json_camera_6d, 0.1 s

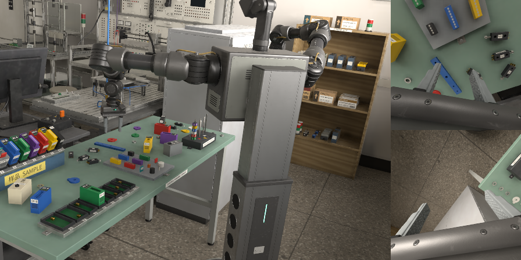R 436 -264 2237, -9 95 31, -94 2 -35, 110. L -400 -3 1908, -9 95 31, -90 6 -42, 58. Base. Camera 761, 9 -95 -31
{"right": {"position": [0.436, -0.264, 2.237], "rotation": [0.333, 0.326, -0.885, -0.938, 0.021, -0.346], "gripper": 0.110}, "left": {"position": [-0.400, -0.003, 1.908], "rotation": [0.419, 0.318, -0.850, -0.904, 0.056, -0.425], "gripper": 0.058}, "base": [0.000, 0.000, 0.000]}

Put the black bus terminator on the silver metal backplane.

{"right": {"position": [0.437, -0.264, 2.237], "rotation": [0.334, 0.327, -0.884, -0.938, 0.021, -0.346], "gripper": 0.110}, "left": {"position": [-0.399, -0.003, 1.907], "rotation": [0.419, 0.319, -0.850, -0.904, 0.055, -0.425], "gripper": 0.058}, "base": [0.035, -0.002, -0.126]}
